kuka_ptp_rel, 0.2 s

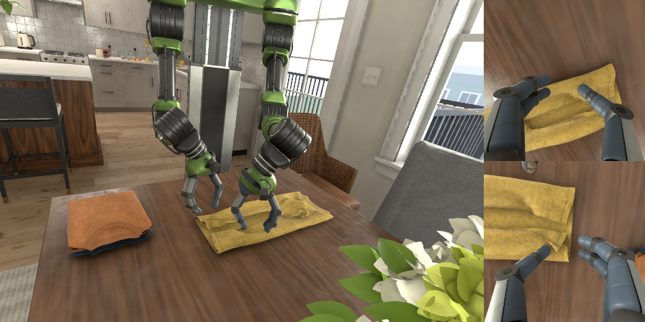R joints -3 13 99 43 -106 74, 583 -113 69, 34 10 -93, 43 -90 6, 42, tips 0 -30 146, 12 29 147, -12 29 146. L joints -16 38 64 35 -92 94, 684 2 75, 16 5 -99, -22 -97 -9, 41, tips 0 30 146, 12 -29 146, -12 -29 147. Torso joints 553. Base. Camera 1158 -210 465, -87 28 -39, 26 96 12

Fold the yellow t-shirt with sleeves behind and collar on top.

R: PTP_REL {A1 -0.37, A2 0.06, A3 -0.24, A4 0.08, A5 2.56, A6 7.91}
R: GRIP(41.8)
L: PTP_REL {A1 -0.56, A2 0.10, A3 -0.76, A4 0.23, A5 3.84, A6 7.02}
L: GRIP(41.8)
